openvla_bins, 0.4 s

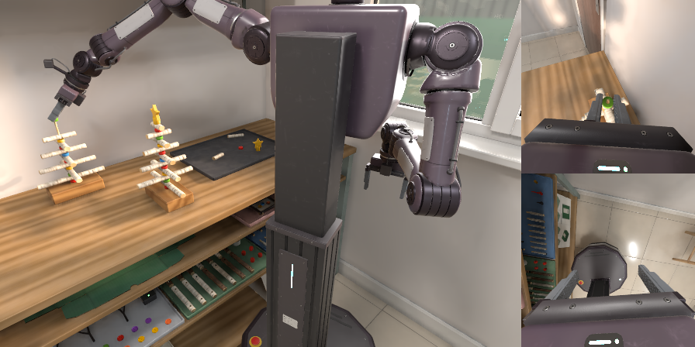R 426 57 1129, 1 89 46, 85 24 -48, 110. L -676 -188 1067, -63 75 18, -28 -44 85, 19. Base. Camera 611, -1 -88 -47

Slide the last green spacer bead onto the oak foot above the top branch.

128 128 128 128 128 128 255 127 151 140 128 128 128 0 128 128 128
